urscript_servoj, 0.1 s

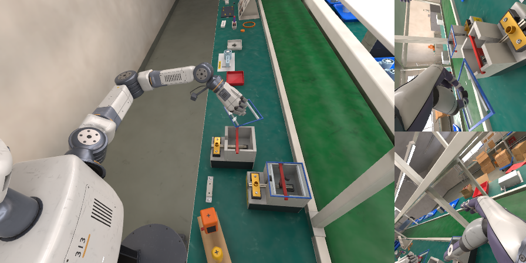R joints 38 46 -7 120 -107 52 -100, 555 -171 387, 20 97 -16, 98 -19 7, 96, tips 15 -12 123, 21 106 124, 4 106 125, -13 107 122, -28 104 102. L joints 59 80 -52 96 110 -49 -88, 591 419 199, 66 13 -74, -18 98 1, 6, tips 15 -32 124, 15 -60 126, 7 -44 68, -10 -42 60, -22 -40 54. Torso joints 591. Camera 419 -144 774, -3 65 -76, 99 -10 -12
servoj([0.6551, 0.7973, -0.1221, 2.0857, -1.8589, 0.9146, -1.7526]) # right
rq_move(0) # right
set_thumb([0.015, -0.012, 0.123]) # right
set_index([0.021, 0.106, 0.124]) # right
set_middle([0.004, 0.106, 0.125]) # right
set_ring([-0.013, 0.107, 0.122]) # right
set_little([-0.028, 0.104, 0.102]) # right
servoj([1.0310, 1.3910, -0.9107, 1.6752, 1.9239, -0.8626, -1.5362]) # left
rq_move(240) # left
set_thumb([0.015, -0.032, 0.124]) # left
set_index([0.015, -0.060, 0.126]) # left
set_middle([0.007, -0.044, 0.068]) # left
set_ring([-0.010, -0.042, 0.060]) # left
set_little([-0.022, -0.040, 0.054]) # left
set_torso([0.591])

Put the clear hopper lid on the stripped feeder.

servoj([0.6559, 0.7971, -0.1227, 2.0856, -1.8599, 0.9151, -1.7521]) # right
servoj([1.0335, 1.3688, -0.8743, 1.7658, 2.0109, -0.9520, -1.6214]) # left
rq_move(255) # left
set_thumb([0.016, -0.036, 0.123]) # left
set_index([0.016, -0.056, 0.125]) # left
set_middle([0.007, -0.044, 0.067]) # left
set_ring([-0.010, -0.041, 0.061]) # left
set_little([-0.021, -0.040, 0.054]) # left
